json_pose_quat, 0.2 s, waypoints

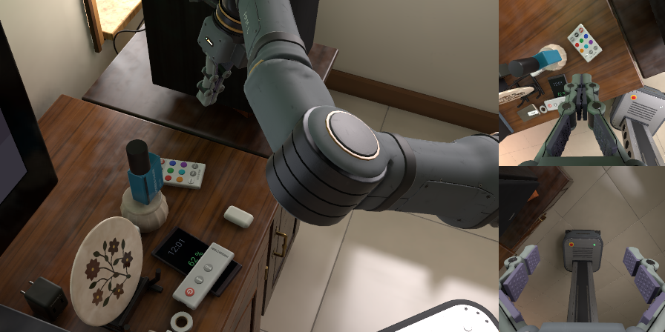R 606 23 291, 0 0 -100, 0 -100 0, 106. L 433 478 224, 13 26 -96, 29 -93 -22, 0. Camera -200 702 860, 57 -27 -77, -40 -92 3
{"right": {"position": [0.606, 0.023, 0.291], "rotation": [0.001, 1.000, 0.000, -0.001], "gripper": 0.106}, "left": {"position": [0.433, 0.478, 0.224], "rotation": [0.122, -0.979, -0.139, -0.083], "gripper": 0.000}}

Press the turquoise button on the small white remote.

{"right": {"position": [0.606, 0.022, 0.291]}, "left": {"position": [0.457, 0.505, 0.151], "rotation": [0.166, -0.961, -0.186, -0.118]}}
